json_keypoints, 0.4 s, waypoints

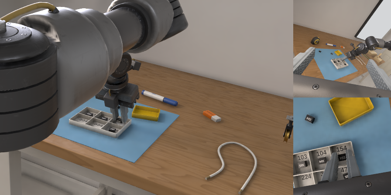R 704 -118 31, 38 0 -92, -1 -100 0, 17. L 508 321 288, 67 -74 -7, -69 -66 31, 110. Camera -209 -501 536, 87 29 -41, 36 -92 11
{"right": {"points": [658.1, -118.0, 141.9, 704.0, -99.7, 31.0, 703.5, -137.0, 30.9]}, "left": {"points": [426.8, 409.5, 296.5, 463.0, 278.4, 308.4, 552.2, 363.8, 267.9]}}

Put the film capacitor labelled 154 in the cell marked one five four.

{"right": {"points": [657.8, -117.8, 130.2, 703.9, -94.5, 19.3, 703.3, -141.8, 19.2]}, "left": {"points": [427.0, 409.7, 296.4, 463.1, 278.6, 308.3, 552.4, 364.0, 267.8]}}
